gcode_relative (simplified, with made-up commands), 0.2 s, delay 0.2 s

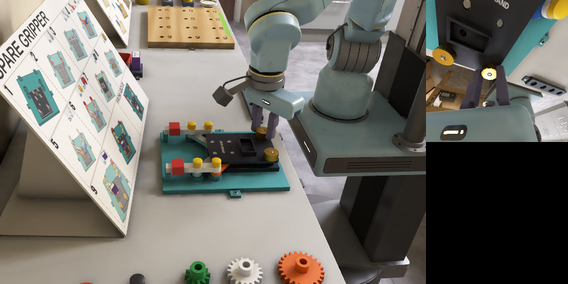R 379 331 902, 0 0 -100, 62 -78 -1, 25. Camera 583 1030 1337, -14 -82 -55, -99 12 7

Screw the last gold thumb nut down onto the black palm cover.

G91 G1 X0.0 Y0.0 Z0.0 A0.0 B0.0 C0.0 S39.8
